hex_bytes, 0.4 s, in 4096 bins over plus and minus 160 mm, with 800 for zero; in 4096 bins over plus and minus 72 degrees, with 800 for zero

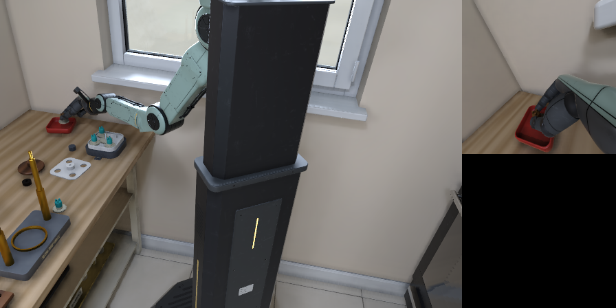R -631 777 1365, -80 59 -11, -14 0 99, 5, tips 20 39 148, 21 71 150, 8 54 76, -14 52 67. Base. Camera 841, 4 56 83, 100 -8 0

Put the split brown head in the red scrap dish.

7017FC8D2800800800FFF800800800800800800800800800800800800800800800
